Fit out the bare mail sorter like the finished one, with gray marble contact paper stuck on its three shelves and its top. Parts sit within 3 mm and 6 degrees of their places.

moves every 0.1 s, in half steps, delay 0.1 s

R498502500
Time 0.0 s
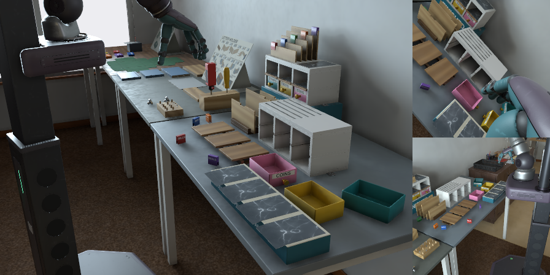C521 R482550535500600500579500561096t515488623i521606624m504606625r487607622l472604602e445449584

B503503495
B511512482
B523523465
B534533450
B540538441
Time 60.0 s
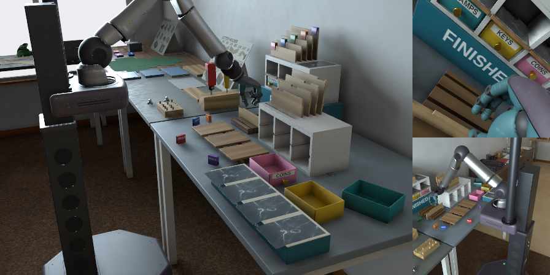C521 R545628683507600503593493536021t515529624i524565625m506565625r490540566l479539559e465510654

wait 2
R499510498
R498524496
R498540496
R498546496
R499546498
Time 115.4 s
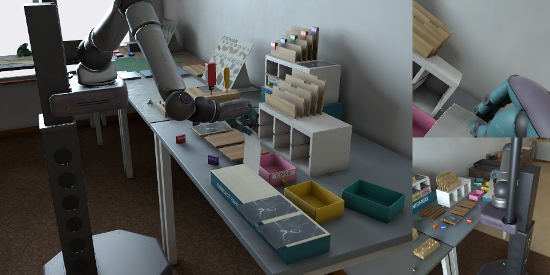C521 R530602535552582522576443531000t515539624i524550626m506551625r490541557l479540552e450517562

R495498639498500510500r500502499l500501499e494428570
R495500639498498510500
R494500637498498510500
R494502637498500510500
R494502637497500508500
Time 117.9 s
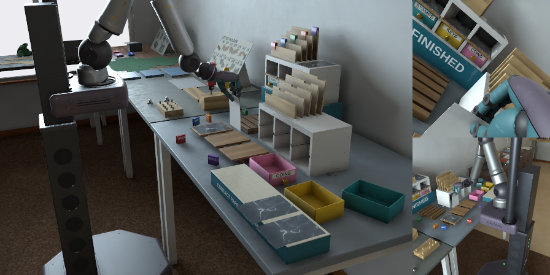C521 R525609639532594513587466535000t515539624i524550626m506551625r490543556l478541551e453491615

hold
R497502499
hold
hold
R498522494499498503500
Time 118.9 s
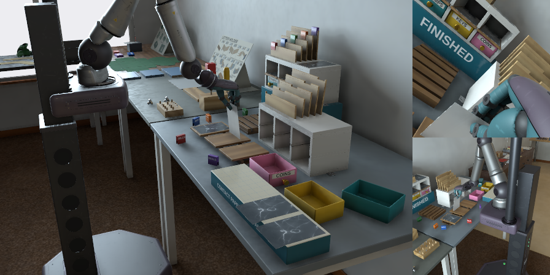C521 R522618637525596511588473538000t515539624i524550626m506551625r490543556l478541551e458494614

R458566483490500522500
R458566483491500521500
R461562484491500521500
R463560485493500520500
R469556489492500518500
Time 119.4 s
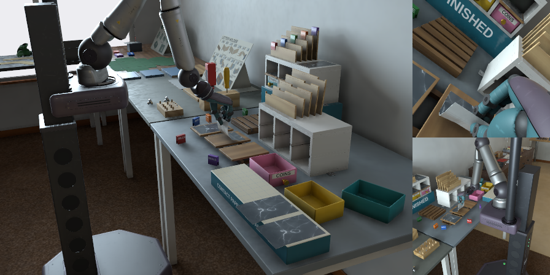C521 R514632633510599504591490539000t515539624i524550626m506551625r490543556l478541551e464499614

R475554491494500516500
R482548492494500511500
R489542494
Rt501510497m500496499
R496514500
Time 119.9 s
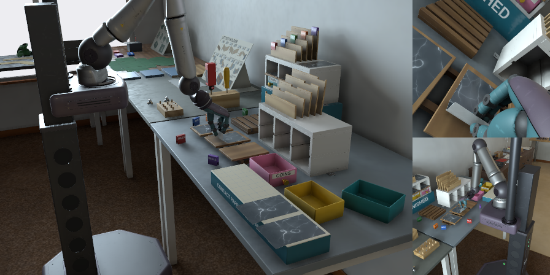C521 R509642631500600500592500539000t515539624i524550626m506551625r490543556l478541551e470505615

hold
hold
hold
R503502501
R507502501
hold
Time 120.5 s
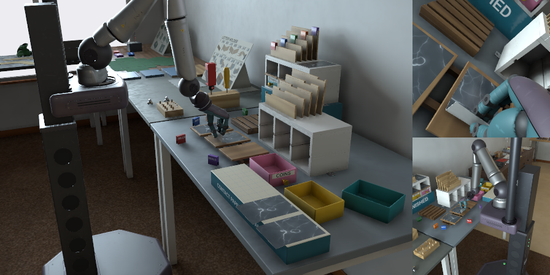C521 R509643631500600500592500539000t516539624i524550626m507551626r490543556l478541551e471507616

hold
R499506498
R497508499
R497512499
R498512501
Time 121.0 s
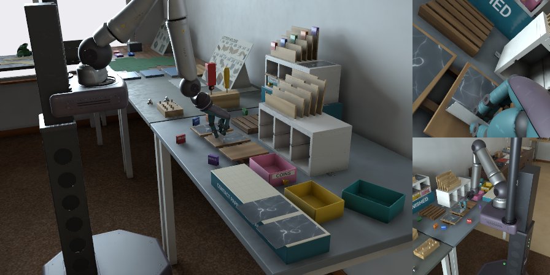C521 R510643632500600500592500539000t516539624i524550626m507551626r490543556l478541551e471507616

R498514501
R500512500
R499510498
hold
Rm499495497
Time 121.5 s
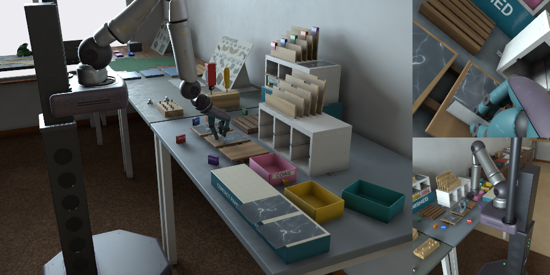C521 R510645632500600500592500540000t516539624i524550626m507551626r490543556l478541551e472509616

hold
hold
R497502499t501505498i499498499m500498499
R497498499t501500500i500500501m500500501
R497498499t500498500i500502500m500502500
R495498498t500496500i501506501m500504500
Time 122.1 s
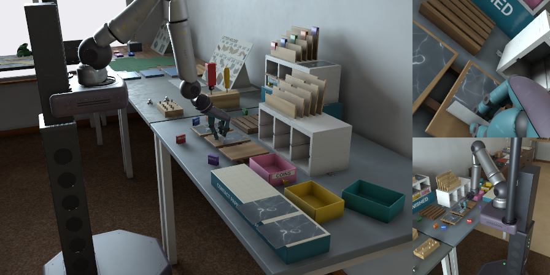C521 R510645632500600500592500540000t516539624i524552626m507552627r490543556l478541551e472509616

R484500492t499491500i500506499m500512500r500499502l500499501
R469500487t499491499i501513499m500509499r500497503l501498505
R457500481t500496500i500509499r500498506l500499504
R453496481t500501500i500505500r500499504l501498504
R463482485l500499504
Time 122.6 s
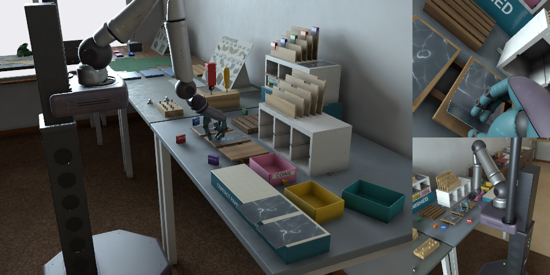C521 R505644629500600500592500539017t515530624i524562625m507561625r490540560l478540555e472508615

R482468492r500501504l501499504
R519470509l500501503
R555482527l501500502
R582498542501498502500r500500502l500500501
R589508543r500499501
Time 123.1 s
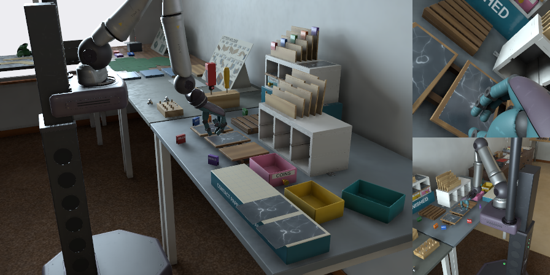C521 R507640631500600500592500540014t515532624i524561626m507561625r490541565l479539559e468503614

R570522534
R545534520m500499500r500499501
R520538511
R508532503
hold
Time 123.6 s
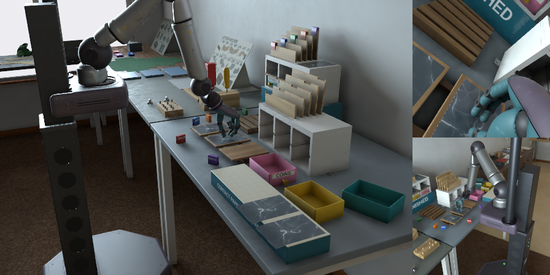C521 R519645636499600500592501540013t515532624i524561626m507561625r490540566l478539560e473509617

R497510499
R497510499t500501500
hold
hold
Rt500488500i500514499m500513500
Rt500472499i501527499m500524500
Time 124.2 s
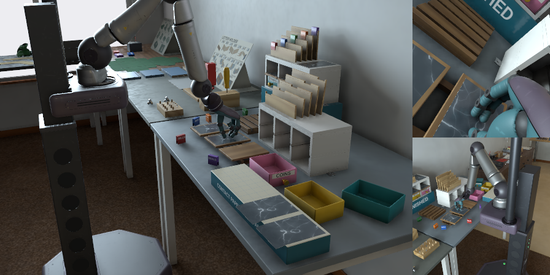C521 R519645636500600500592500540013t515532624i524560625m507561625r490540566l478539560e474511617

Rt501455498i499542498m500532501
Rt501448494i498547494m499541499
Rt502456491i498528496m499537497
Rt500486496i500504500m499536495
Rt499506502m499531494
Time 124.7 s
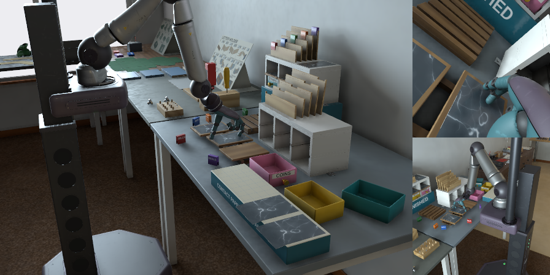C521 R519646636500600500592500540096t517478619i522614621m506606624r490540566l478539560e474511617

Rt498510504i501493503m500508498
Rt499509503m500493503
Ri501496502m501484505
Rt500504501m501486504
Ri500496501m501489503
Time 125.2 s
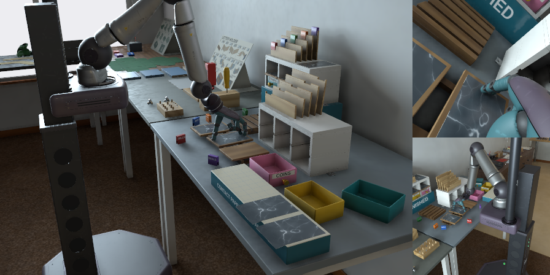C521 R519646636500600500592500540096t515488623i524606624m506613623r490540566l478539560e474511617

Rm500491502
Ri500499500m500491502
Ri500502500m500491502
Rt499502501m500491502
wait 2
Rt500502500m500493501
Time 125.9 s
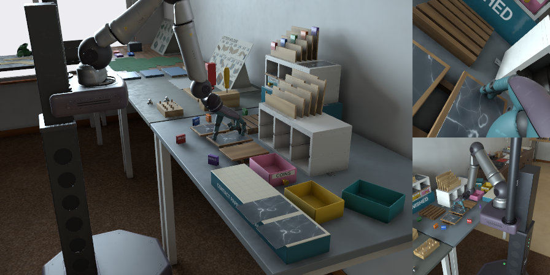C521 R519646636501600501592499540096t515488623i524605625m506606625r490540566l478539560e474511618

hold
R495508498
hold
hold
Rt500502500
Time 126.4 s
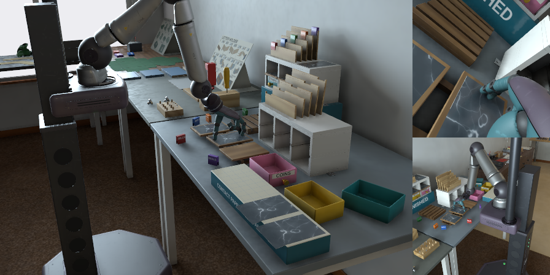C521 R519646636501600501592499540096t515490623i524605625m506604625r490540566l478539560e474511618

Rt500503500
R496508500m500496501
Rm500496502
Rt501502501
hold
Rm500497501
hold
Rt501501500m500498501
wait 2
Rm500499500
R496502500
R496486500
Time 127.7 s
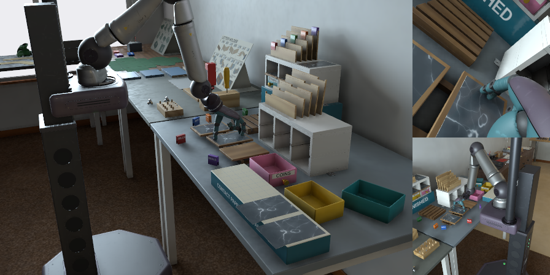C521 R519646636501600501592499540096t516493623i524605625m506604626r490540566l478539560e474511618

R497470499
R497460499t499497500m500500501
R497466499t499496500m500502500
Rt499496500
Rm500501499
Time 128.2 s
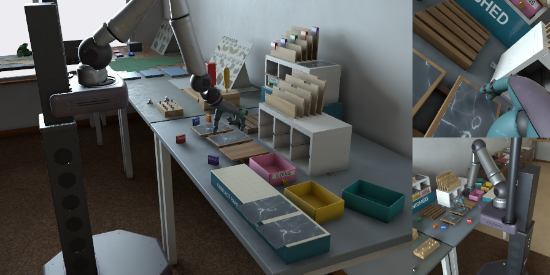C521 R519640636500600500592500540096t515490623i524605625m506604626r490540566l478539560e470506616

hold
hold
B500496500
B500486500
B500471500
B500457500
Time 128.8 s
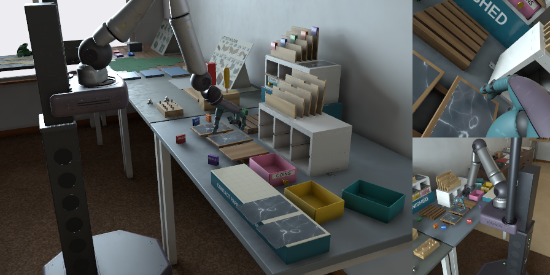C521 R519639635500600500592500540096t515489623i524605625m506605625r490540566l478539560e470506614

B500446500
B500440499
B499440499
B499444500
B500451500
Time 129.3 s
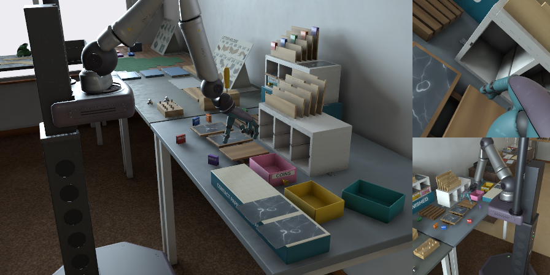C521 R530639608500600500592500540096t515489623i524605625m506605625r490540566l478539560e480506588

B500462500
B500476500
hold
hold
hold
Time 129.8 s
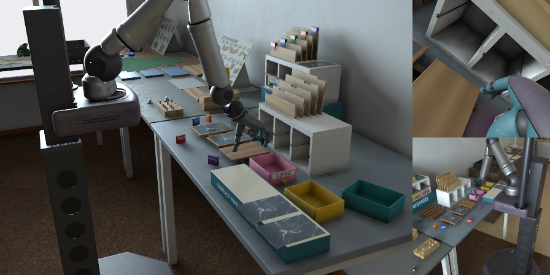C521 R536639591499600501592500540096t515489623i524605625m506605625r490540566l478539560e486506571

hold
hold
hold
hold
hold
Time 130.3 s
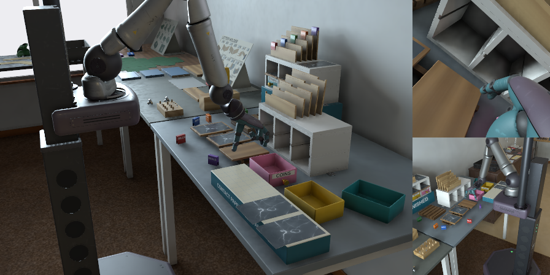C521 R535639592500600500592500540096t515489623i524605625m506605625r490540566l478539560e486506572

R492488482502500490500t500510501i500491501m500493500
R485474459508500482500t500515501i500486501m500488500
R477464423510500472500t500514501i500487500m500488500
R470464396513500469500t500511500i500490500m500488500
R468470377512500467500t500512500i500489500m500488500
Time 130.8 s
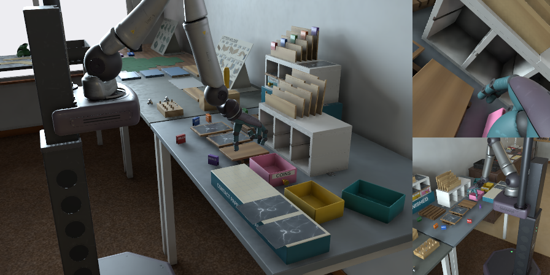C521 R534636587508600503591491540076t515502625i524592626m506595625r490540566l478539560e484504567

R467476369513500469500t500512500i500488500m500488500
R468482366512500471500t500511500i500489500m500488500
R468486366513500473500t500510500i500488500m500488500
R470488365511502474500t500509500i500488500m500488500
R472490364511502474500t500509500i500494500m500490500
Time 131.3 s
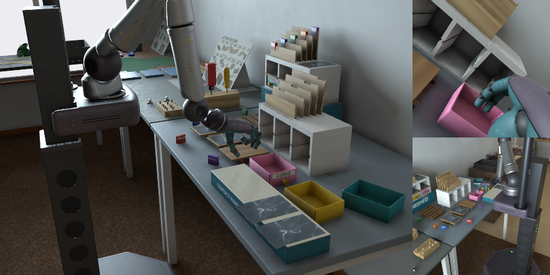C521 R529630560530595512587468538044t515517625i524576626m506577625r490540566l478539560e478505545

R472490364510500476500t500503500i500495500m500495500
R473492366510500476500t500504500m500497500
R472492364510500478500t500503499i500496499m500498499
R472494364510500478500t501511497i499494498m500494498r500501498l501501498
R472496364509500479500t500501500i500499500m500499500r500501500l501500500
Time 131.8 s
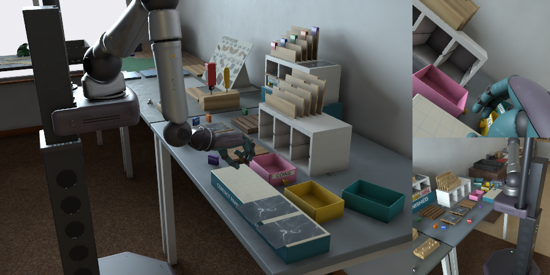C521 R524627532546587518579450535026t515526625i524566626m506567625r490540566l478539560e471513526

R472496364509500479500i500502501m500501501
R473496366509500481500r500500501l500500501
R473498366509500481500
R473500368509500481500
R474502374509500481500
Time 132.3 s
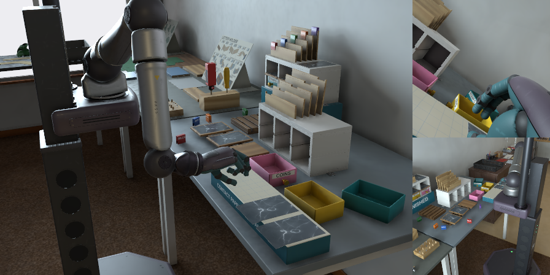C521 R519625503558577524571437531024t515527625i524566626m506566625r490541566l479539560e464524511

R483508397509500481500
R492516423508500484500
R499514457505500487500
hold
hold
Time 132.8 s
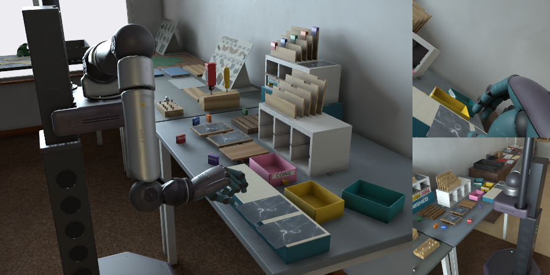C521 R516627483567568530562426527024t515527625i524566626m506566625r490541566l479539560e457539501

hold
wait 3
R502502504
hold
hold
hold
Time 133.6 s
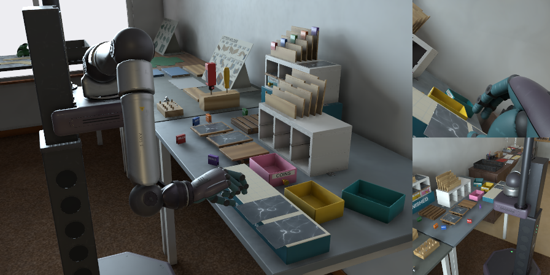C521 R516627482568567529561426526024t515527625i524566626m506566625r490541566l479539560e457540501

hold
R499514503504500494500
R500528504507502486500
R503548507510502476500
R504558509511502469500
R508562510513502469500
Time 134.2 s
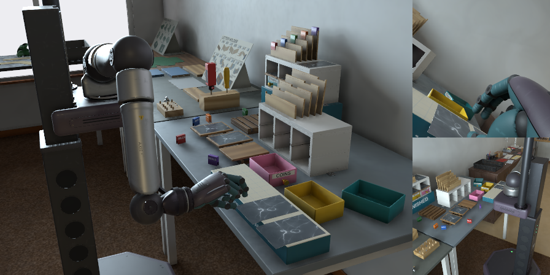C521 R517630483573561531557421524024t515527625i524566626m506566625r490541566l479539560e456546499

R512558512512502471500
R521548513509502479500
R526536515505502485500e497550499
R530518514502500490500
R525506513
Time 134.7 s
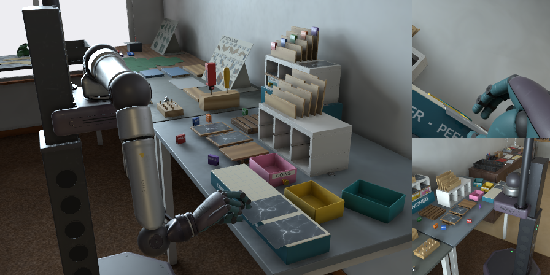C521 R521640485583544534541410517024t515527625i524566626m506566625r490541566l479539560e454567496

R516498508
hold
hold
hold
Rt500507500i500494500m500495500
hold
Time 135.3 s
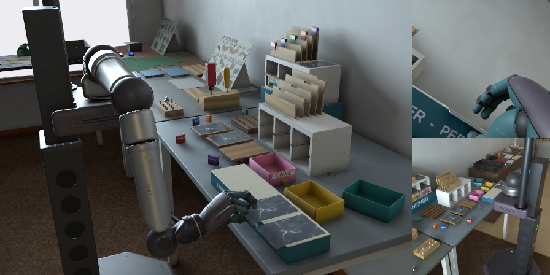C521 R524641487584542535539409516024t515527625i524566626m506566625r490541566l479539560e455568497

Ri500494500m500495500
Rt500505500i500493500m500494500
Rt500505500i500494500m500495500
Rt500505500i500493500m500494500
Rt500505500i500493500m500494500
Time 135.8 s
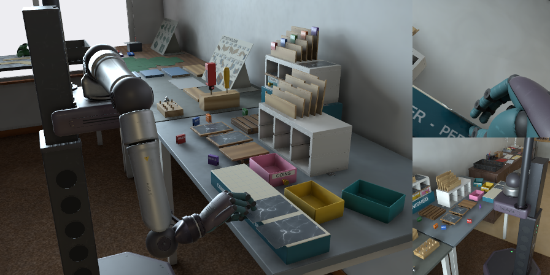C521 R524641487584542535539409516007t515536625i524557626m506558626r490541566l479539560e455568497

Rt500505500m500494500
R500500500t500502499m500499499
R503494501497500508500t500506497i499496498m500499498r500500499l500500499
R506486504494500518500t501509496i498495497m500498497r500500497l500500497
R511476506488500529500l501500497
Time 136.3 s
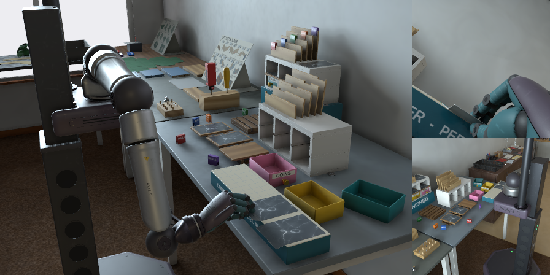C521 R524641487583543535540410517000t515539624i524552626m506553625r490541566l479539559e455568497

R516466506486500534500m500497499r500500497
R524452510485500532500t501507498r500500497l501501498
R531438513487500527500l500500498
R539428516491500519500r500500497l500500498
R542420517495500513500i499495499r499500497l500500498
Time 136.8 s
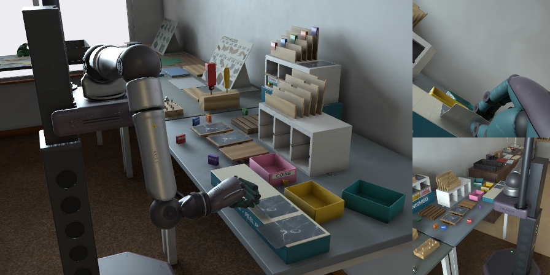C521 R528634488572563530558422524000t515540624i523552625m507553624r491541562l479540555e461548501

R543420519496500510500
R544418518498500510500r500501497l500501498e509408542
R543414519496500510500e505406548
R538410519493500514500e502400556
R526414532490500522500t500508497r499501498l500501499
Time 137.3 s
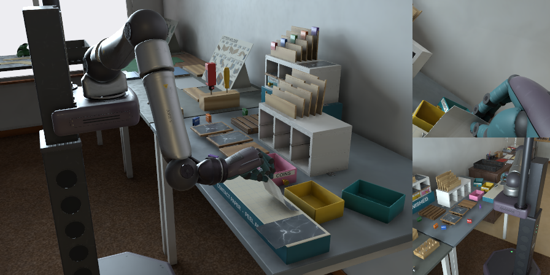C521 R537617491566570527565428526000t515540624i524551626m507553625r490541558l479541553e465529509

R516420548489500526500
R505442580491500525500
R500468610492500518500
R499488633495500513500
R498496642496500510500
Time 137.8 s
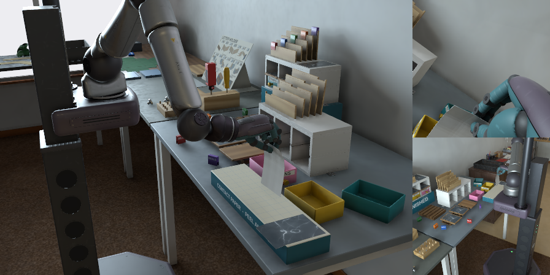C521 R540602503554581522575442531000t515540624i524551626m507553625r490542556l478542551e466509525

R498496642498500510500
R498496642498500510500
R498498642497500508500
R496498642497500508500
R496498642495500509500
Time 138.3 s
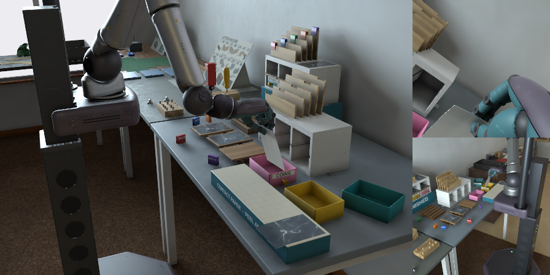C521 R540601533548585520579448532000t515540624i524551626m507553625r490542556l478542551e465497541

R496498642496500510500
R496498642498500510500
R496500642498500510500t500507498i499497499m499496498r500501500l500500499
R496502640497500508500
R496504642497500508500
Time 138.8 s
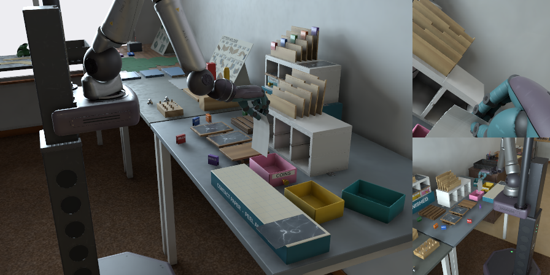C521 R540601563542589517583454533000t515540624i524551626m506553625r490542556l478542551e464490555

R496510640497500508500
R496512640497500508500
R494520637496500510500
R495526630496500510500
R497534607496500510500
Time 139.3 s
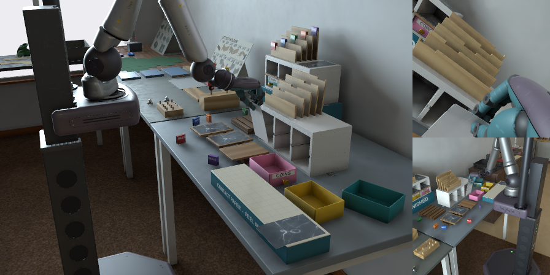C521 R539603592537592515585461534000t515540624i523552626m506552624r490543556l478541551e464487570

R496538580497500508500
R497530545
hold
hold
hold
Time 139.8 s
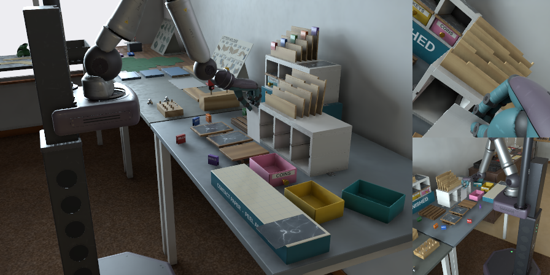C521 R539609608531594513587466535000t515540624i523552626m506552624r490543556l478541551e469490580

hold
hold
hold
hold
R498500496
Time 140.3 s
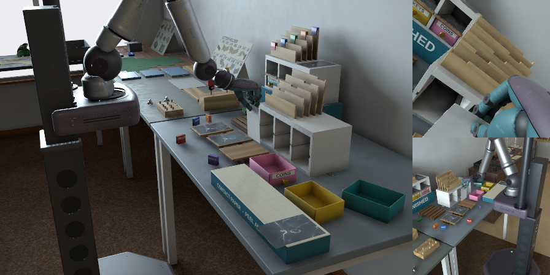C521 R539609608532594513587466535000t515540624i523552626m506552624r490543556l478541551e469490580

hold
hold
hold
R495526498500500504500
R490550498499498509500
